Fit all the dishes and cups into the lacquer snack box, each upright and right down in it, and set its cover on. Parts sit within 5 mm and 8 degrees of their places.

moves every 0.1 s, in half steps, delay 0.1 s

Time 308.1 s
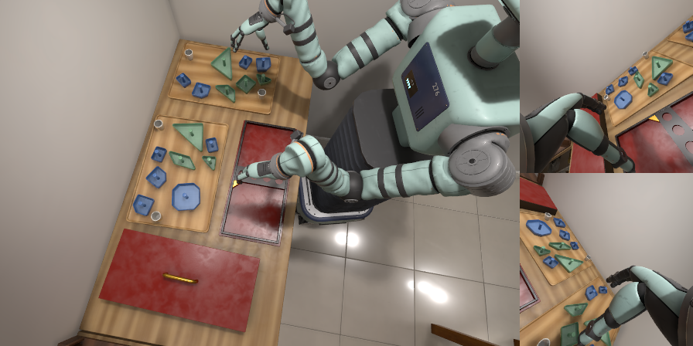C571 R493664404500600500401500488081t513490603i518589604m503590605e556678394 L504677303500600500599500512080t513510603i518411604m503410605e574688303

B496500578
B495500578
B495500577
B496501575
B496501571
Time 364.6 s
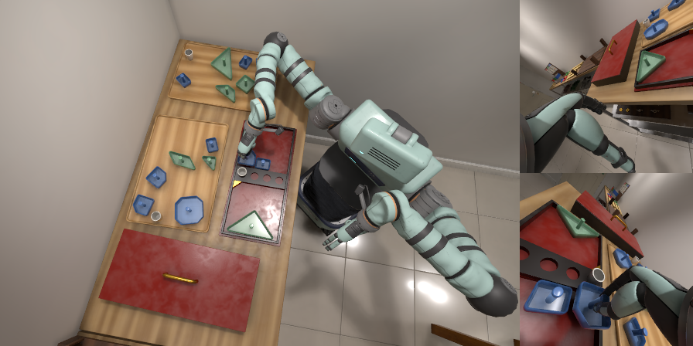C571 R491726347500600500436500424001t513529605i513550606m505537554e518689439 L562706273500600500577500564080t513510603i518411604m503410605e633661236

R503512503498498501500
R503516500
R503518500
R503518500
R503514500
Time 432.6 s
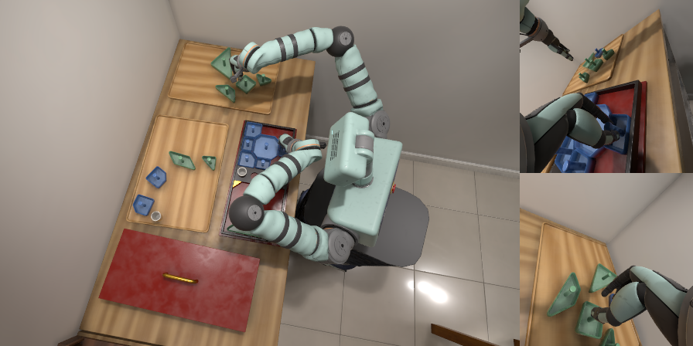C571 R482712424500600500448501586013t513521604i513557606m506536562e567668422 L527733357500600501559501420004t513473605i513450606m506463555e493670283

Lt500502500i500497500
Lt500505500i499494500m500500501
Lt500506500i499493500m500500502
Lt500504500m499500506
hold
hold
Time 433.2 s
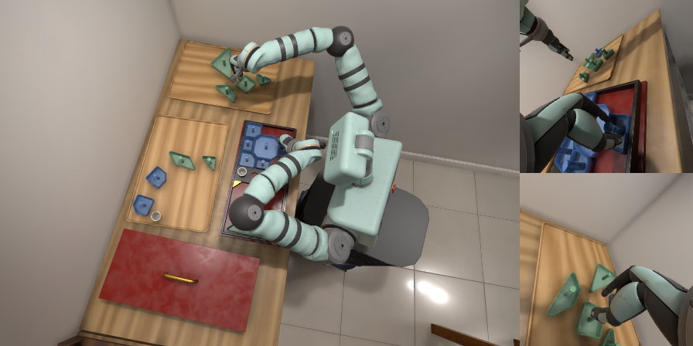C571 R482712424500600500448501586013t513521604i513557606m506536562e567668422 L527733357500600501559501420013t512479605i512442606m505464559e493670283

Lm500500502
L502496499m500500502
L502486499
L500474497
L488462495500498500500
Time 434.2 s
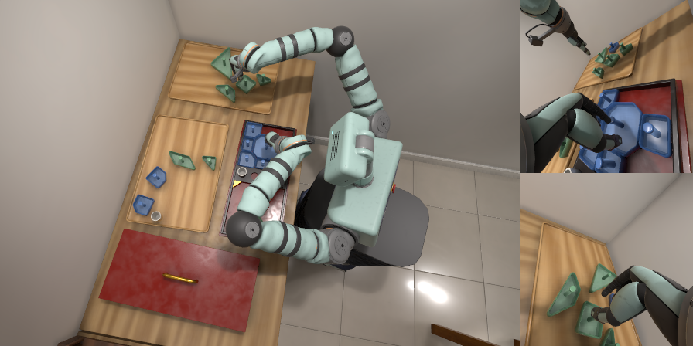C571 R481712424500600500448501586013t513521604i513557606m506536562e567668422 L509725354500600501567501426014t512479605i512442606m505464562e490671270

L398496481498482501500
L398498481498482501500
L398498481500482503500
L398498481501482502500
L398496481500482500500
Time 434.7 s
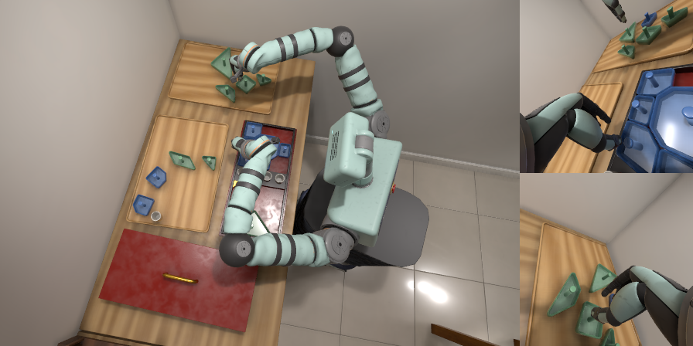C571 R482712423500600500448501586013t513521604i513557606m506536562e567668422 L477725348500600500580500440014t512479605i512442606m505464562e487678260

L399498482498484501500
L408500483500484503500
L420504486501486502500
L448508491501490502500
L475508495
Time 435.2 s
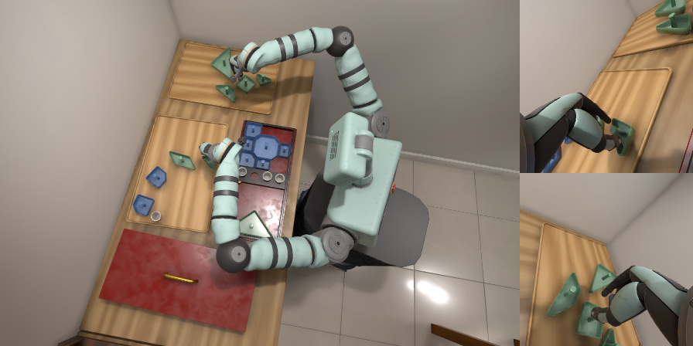C571 R481712423500600500448501586013t513521604i513557606m506536562e567668422 L457726345500600500586500450014t512479605i512442606m505464562e485683258

L493504498
hold
hold
hold
L503504500
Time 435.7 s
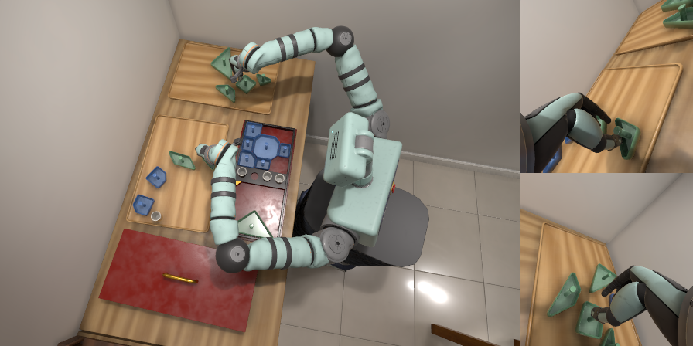C571 R482712423500600500448501586013t513521604i513557606m506536562e567668422 L456727345500600500587500450014t512479605i512442606m505464562e484683258

L504514499t500498499i500503499
L503520497t500497500
L502520499t500496500i500504500
L502516499t500496500i500504500
L502510499t500495500i500505500
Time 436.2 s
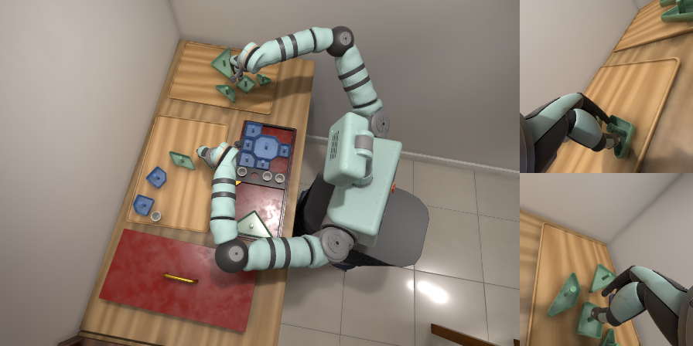C571 R481712423500600500448501586013t513521604i513557606m506536562e567668422 L456733345500600500587500450008t512476605i513446605m505464562e484686258

Lt500495500i501506500
Lt500495500i501505500
Lt500495500i501505500
Lt500496499i500504499
Lt501493497i501507497m500500498
L502488499m500500497
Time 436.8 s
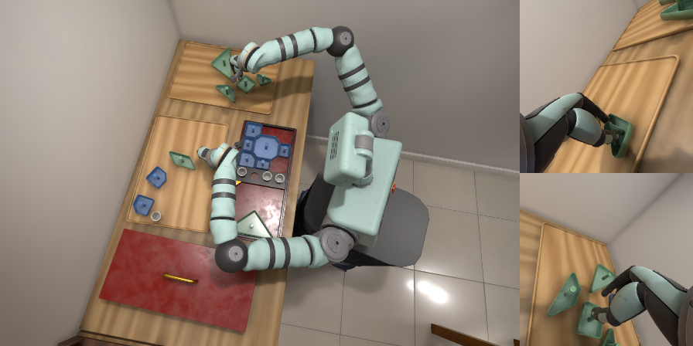C571 R482712423500600500448501586013t513521604i513557606m506536562e567668422 L456733345500600500587500450002t512472605i513450606m505464562e483686258

L503474497t501491497i502509497
L508452494500502500500t501491498m500500497
L513436487500506500500
L526442468500518500500
L540456448500530500500m500500497
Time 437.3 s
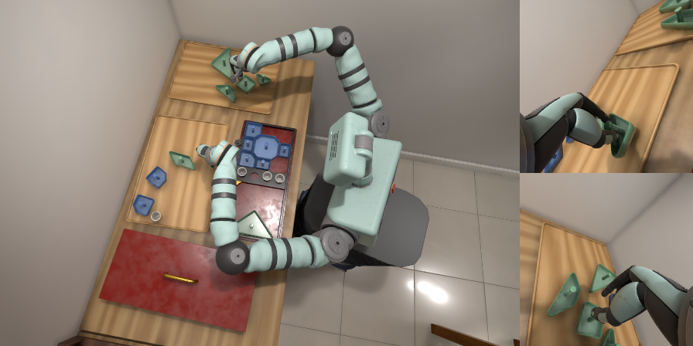C571 R482712423500600500448501586013t513521604i513557606m506536562e567667422 L457723343500600500585501447001t513471605i514451606m505464558e486682253

L553474432499538498500
L561490423499542498500
L561498420499546498500
L561498420499546498500m500499499
L564498421499546498500
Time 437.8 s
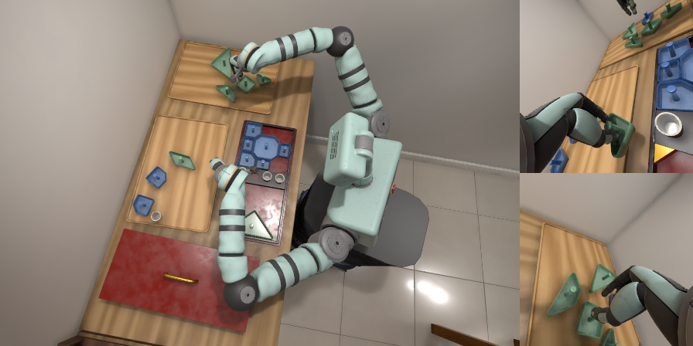C571 R481712423500600500448501586013t513521604i513557606m506536562e567668422 L472719323499600500558500419001t513471605i514451606m505463555e494685228

L562498422499546498500
L559498424499544498500
L556502430499542498500
L545516447499532498500
L530528467499520498500
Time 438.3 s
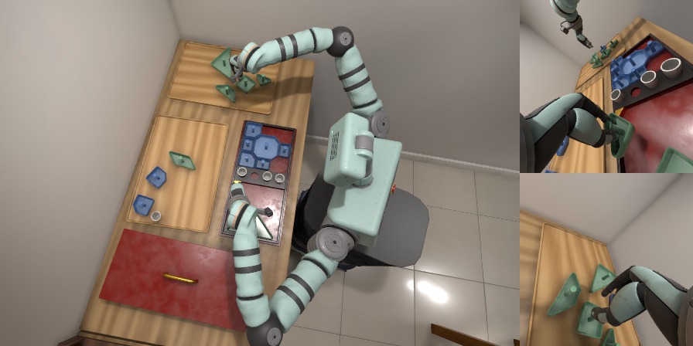C571 R482712423500600500448500586013t513521604i513557606m506536562e567668422 L489721302499600500519501402002t513471605i514451606m505463555e509687208

L514528483497510497500
L503520495
L503508500
L503500500500500500500
L503496500
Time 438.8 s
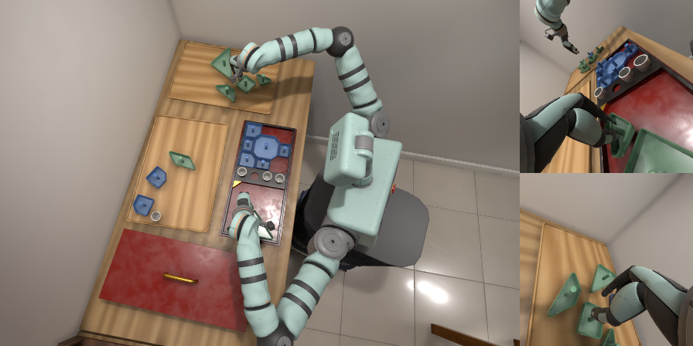C571 R481712423501600500448501586013t513521604i513557606m506536562e567668422 L490726300500600499515499401002t513471605i514451606m505463555e511688206

hold
hold
Lt502491498i500508498
hold
hold
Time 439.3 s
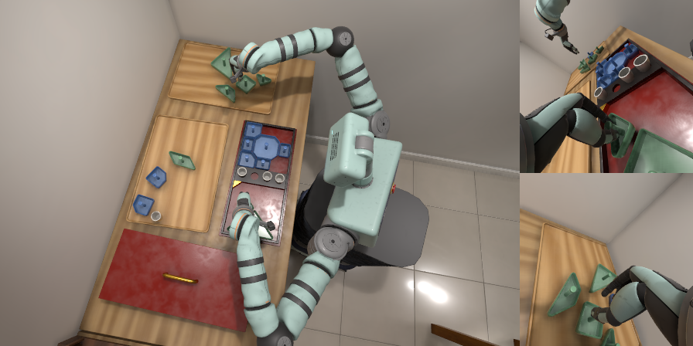C571 R481712423501600500448500586013t513521604i513557606m506536562e567668422 L490726300500600499515499401001t513471605i513450606m505463555e511688206

hold
L501498502
hold
hold
L502500499504506499500
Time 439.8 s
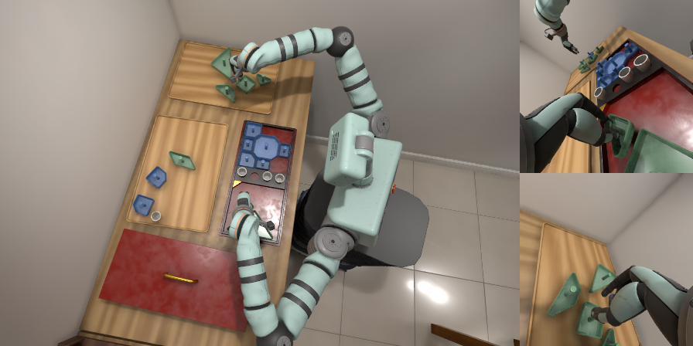C571 R481712423500600500448500586013t513521604i513557606m506536562e567668422 L490726300500600499515499401001t514470605i513450606m505463555e511688207

L502504499507512499500
L502510499506510501500
L502516499
L503520500
L501518502
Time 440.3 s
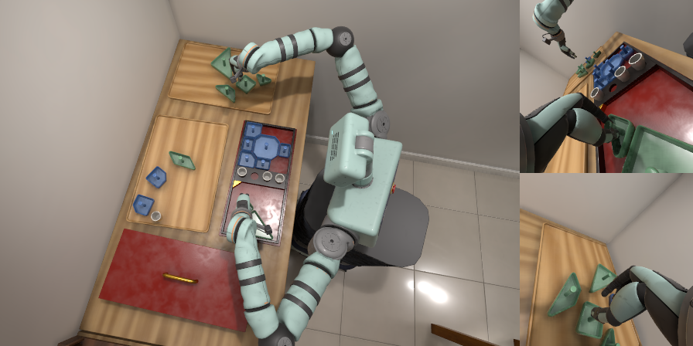C571 R481712423500600500448500586013t513521604i513557606m506536562e567668422 L490730300500600503509503400001t514470605i513450606m505463555e512689205

L501514502
L503508500
L503502500
hold
Lt500492498i502510497
hold
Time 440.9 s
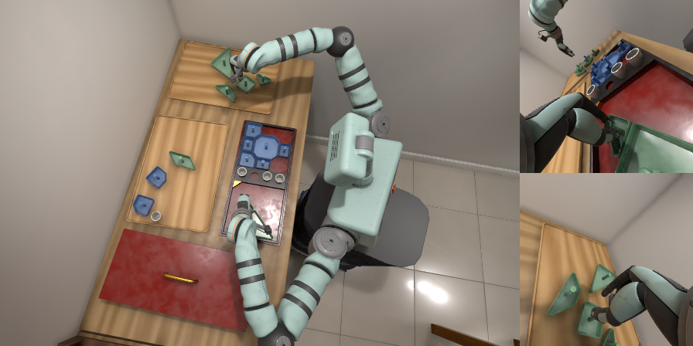C571 R481712423500600500448500586013t513521604i513557606m506536562e567668422 L490733300500600503509503400002t513471605i513450606m505463555e512689206

Lt500494498i501507498
Lt500498499i500502499
Lt500501500i499499500
Lt500501500i499498500
L502498499t500502500i500498500
Lt501502500i500498500
Lt500505500i499495500m500500501
Lt500507499i500493499m500500502
Lt499505499i500495499m500502504
Lm500501504
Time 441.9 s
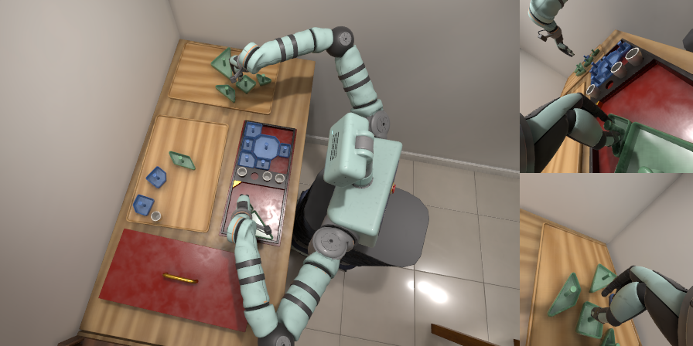C571 R481712423500600500448500586013t513521604i513557606m506536562e567668422 L490733300500600503509503400012t513477605i513443606m505463556e512689205

L503496500t499502500m500500502
L503488500t500507500i500494500m500500502
L500474500t500511500i500490500m500500502
L489454499500498500500m500500503
L472442497500494500500
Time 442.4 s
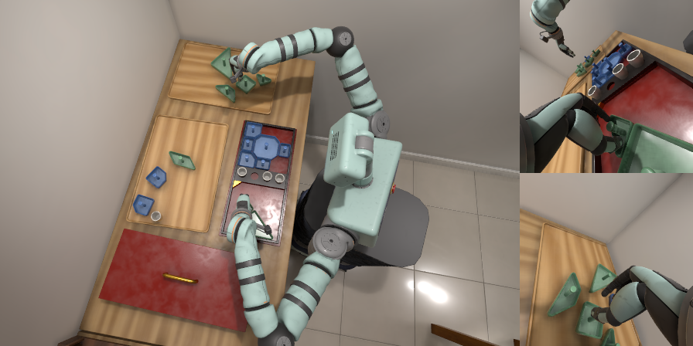C571 R481712423500600500448500586013t513521604i513557606m506536562e567668422 L489729300500600503509503400024t513486604i513435605m505464560e512688206

L446454495498490501500
L423472492498488501500m500500501
L409486490499484498500e472500523
L403496490498482501500
L403498490498482501500
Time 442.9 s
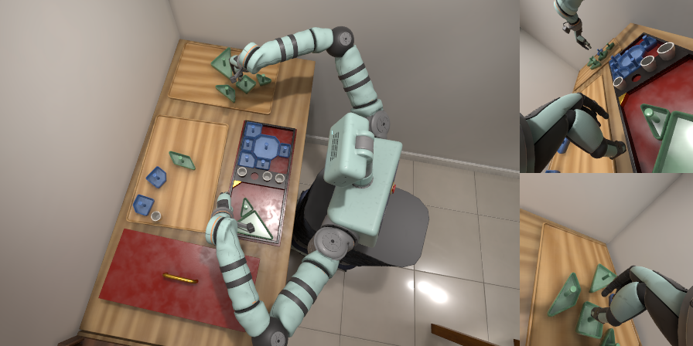C571 R481712423501600500448500586013t513521604i513557606m506536562e567668422 L470721298501600502520502402029t513490604i513432605m505464562e506688211

L404498488498482501500
L404498488497482503500
L403498490497482503500
L404498491500482503500
L404498491500482503500
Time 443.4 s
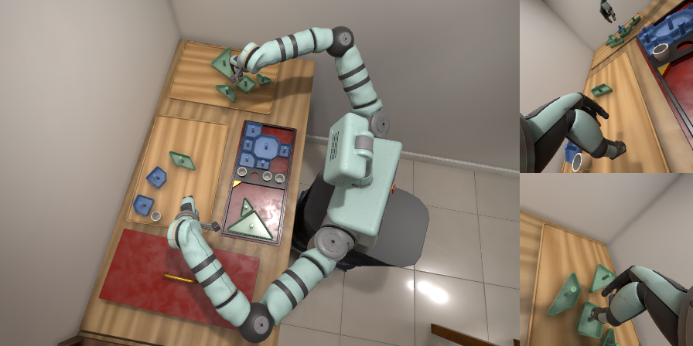C571 R481712423500600500448500586013t513521604i513557606m506536562e567668422 L442721295501600501536500407029t513490604i513432605m505464562e496691220

L403498490498482501500
L404502491497484503500
L415518492498486504500e465512561
L431530492498486504500
L456526495
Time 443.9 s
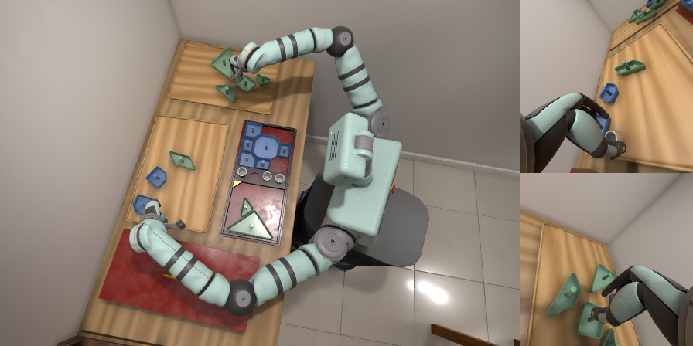C571 R481712423500600500448500586013t513521604i513557606m506536562e567668422 L415725292501600500550500414029t513490604i513432605m505464562e487694235

L480520498498496501500
hold
L502500499
hold
hold
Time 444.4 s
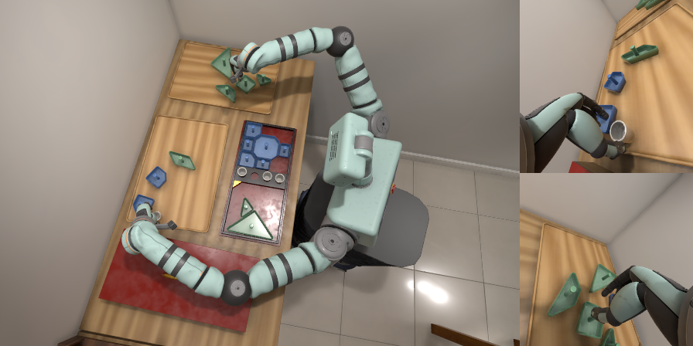C571 R481712423500600500448500586013t513521604i513557606m506536562e568668422 L412728292501600500552499414029t513490604i513432605m505464562e486695237

L504506502
L504514502t500499500i500501500
L503516500t500494500i500505500m500500499
L503518500t500497500i500502500m500499500
L504516499t500495500i500505500
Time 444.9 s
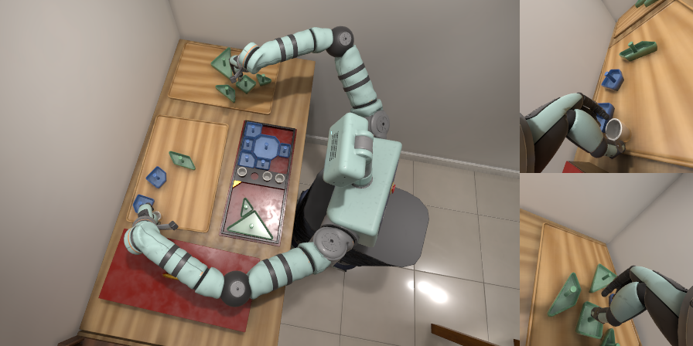C571 R481712423500600500448500586013t513521604i513557606m506536562e567668422 L412733292501600500552499414025t513487604i513435605m505464562e486697236

L504510502t500496500i500505500m500500501
Lt500496500
L503498500t500496500i500505500
Lt500496500i500505500
Li500505500
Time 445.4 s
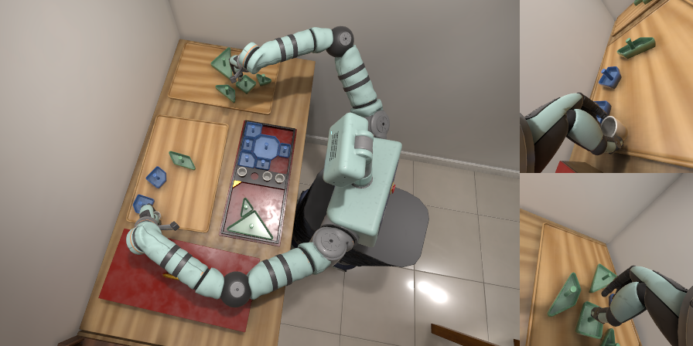C571 R481712423500600500448500586013t513521604i513557606m506536562e567668422 L412734292501600500552499414017t513482604i513441605m505463563e486698236

Lt500499500i500502500m500500499
Lt500495499i501505499m500500498
L506496501t500494499i501506499m500500497
Lt500492498i501508498m500500497
Lm500500497
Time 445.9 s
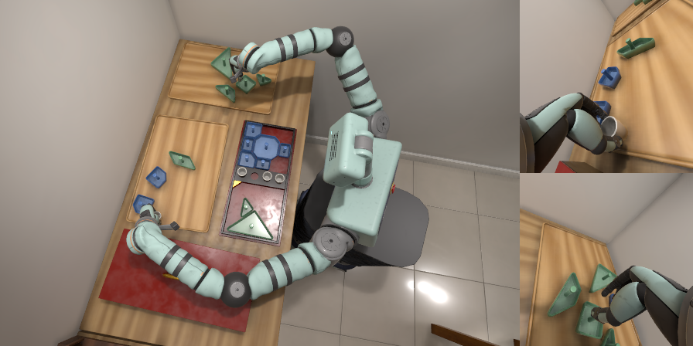C571 R481712423501600500448500586013t513521604i513557606m506536562e567668422 L412734292501600500552499414015t513481604i513442605m505463559e486698235

Lm500500497
Lt501493499
Lm500500497
L503490500
L503478500
L510460502i500506499m500499498
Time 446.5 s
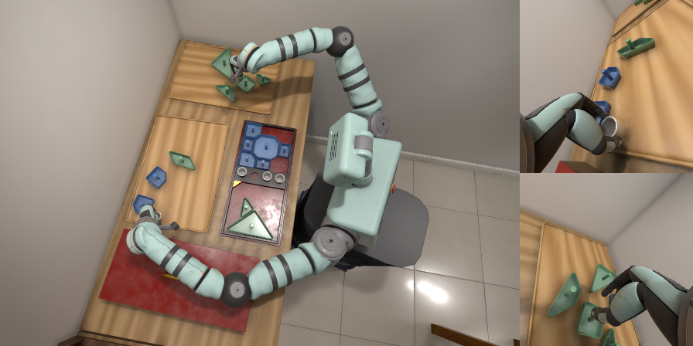C571 R481712423501600500448500586013t513521604i513557606m506536562e567668422 L412733292501600500552499414016t513482604i513443605m505463555e486697236

L517438504
L536436515
L561450527
L582470536e522478466
L594486541e526482465
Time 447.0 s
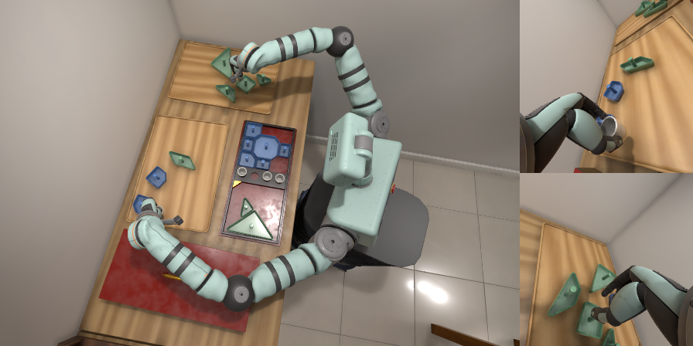C571 R481712423501600500448501586013t513521604i513557606m506536562e568667422 L422720297500600499552499415016t513481604i512442605m505462554e490690230

L598494543e521486472
L598500546502500499500e516492479
L598496546
L601496543
L601496543
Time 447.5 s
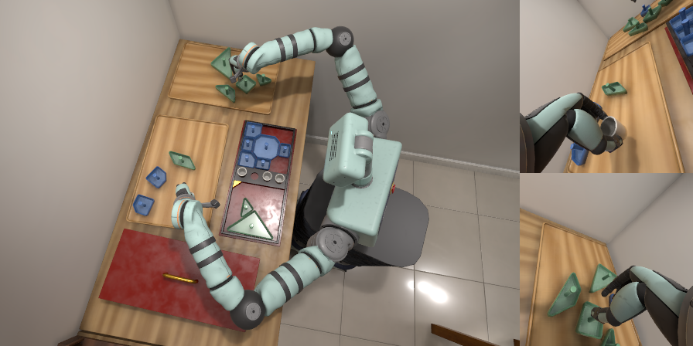C571 R481712423501600500448501586013t513521604i513557606m506536562e567668422 L448720308500600500552500415016t513481604i512442605m505462554e495686224

L601498546
L601498546
L600498545
L600496545500500500500
L600496545e488474539
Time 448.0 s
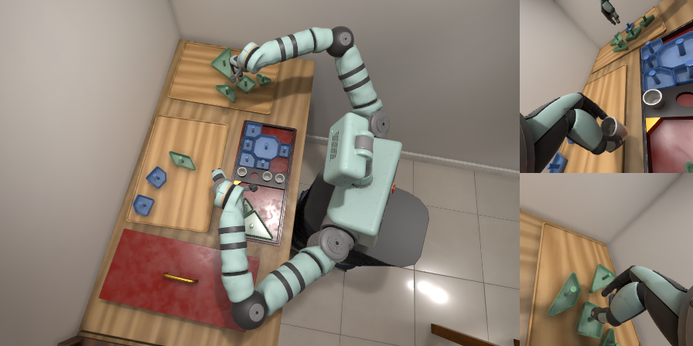C571 R481712423501600500448501586013t513521604i513557606m506536562e567668422 L476720321499600500552500415016t513481604i512442605m505462554e495682228

L594498541e489472543
L586500538
L563514528
L537532516
L518538506
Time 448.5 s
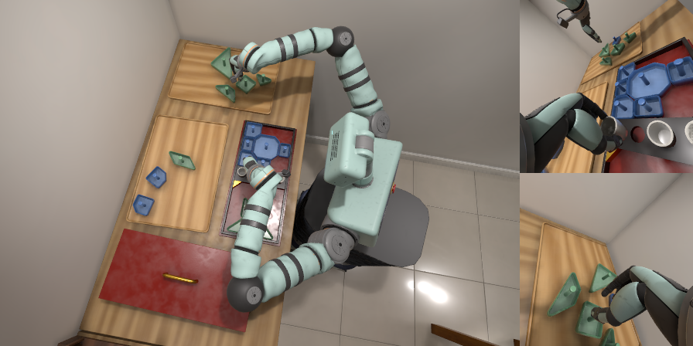C571 R482712423500600500448501586013t513521604i513557606m506536562e567668422 L497722330499600500552500415016t513481604i512442605m505462554e492677238

L507530499502500499500
L502516499
L502504499
hold
hold
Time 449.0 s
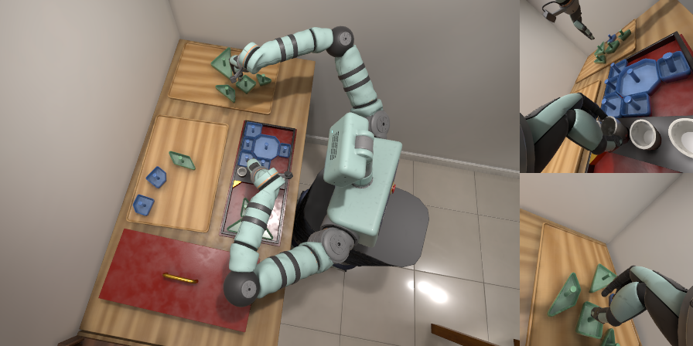C571 R482712423500600500448500586013t513521604i513557606m506536562e567668422 L498729331500600500552501415016t513481604i512442605m505462554e491679239

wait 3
L499496498
hold
L502498499
hold
hold
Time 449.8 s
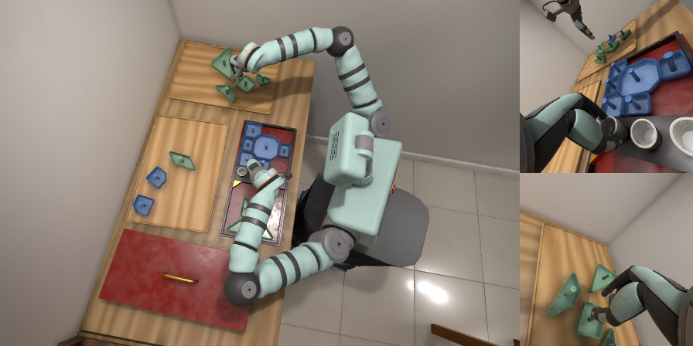C571 R481712423500600500448501586013t513521604i513557606m506536562e567668422 L498729331500600500552500415016t513481604i512442605m505462554e491679238

L503500497
L503502497500500497500
L502508499
L502512499
L502512499
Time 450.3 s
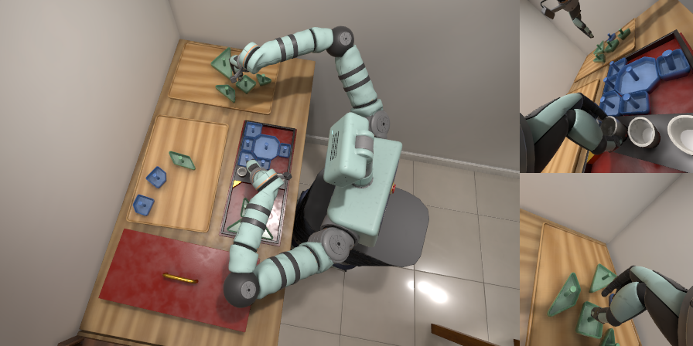C571 R481712423500600500448501586013t513521604i513557606m506536562e567668422 L498731330501600500552500415016t513481604i512442605m505462554e490681238

L503508500
hold
hold
Lt500493499i502508498
hold
Lt500495499i501506499
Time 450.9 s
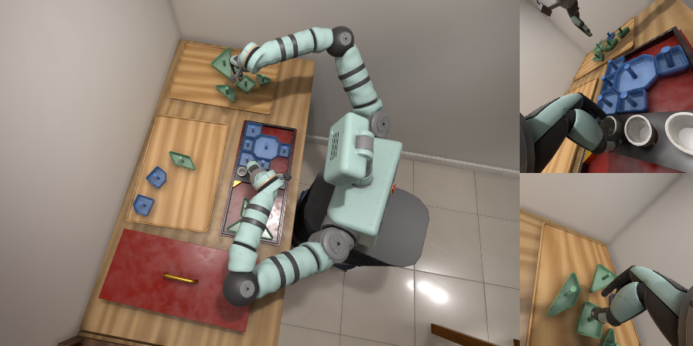C571 R481712423500600500448501586013t513521604i513557606m506536562e567668422 L498732330501600501552500415016t513481604i513442605m505462554e490681238

Lt500498500i499501500
Lt501500500i499499500
Lt500501500i499498500
L502498499t500502500i500498500
Lt500503500i500498500
Lt500506500i500494500m500500501
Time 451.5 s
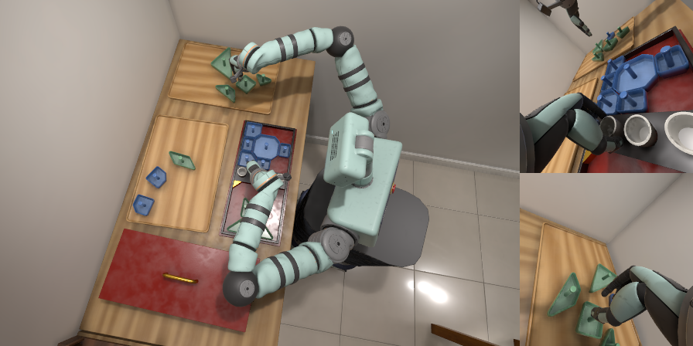C571 R481712423500600500448501586013t513521604i513557606m506536562e567668422 L498732330501600500552500415019t513483604i512440605m505462554e490681238

Lt500507500i500492500m500501504
Lt500505500m500500505
Li501496500m500500505
Lm500500505
hold
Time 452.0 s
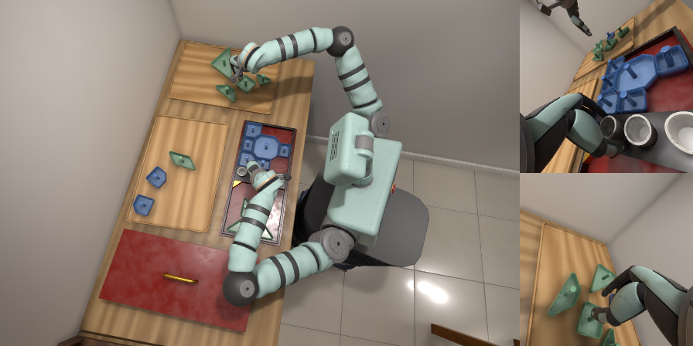C571 R481712423500600500448500586013t513521604i513557606m506536562e567668422 L498732330501600500552500415029t512489604i512432605m505463559e490681238

L502496499t500496500i500503500
L502486499t500494500i500509500
L500476500i500511500
L491466502500494500500t500496500i500506500
L478460505500488500500t500496500i500504500
